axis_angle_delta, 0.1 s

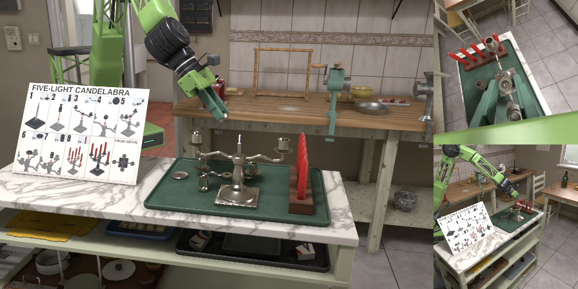R 877 -38 242, 55 32 -77, 51 -86 0, 31. Base. Camera 1585 -669 511, -71 61 -34, 65 76 1

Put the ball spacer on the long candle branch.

position: 0.5 1.5 -1.7; rotation: 0.83 -0.32 -0.46 0.7; gripper: 2.1
base: 0.0 0.0 0.0
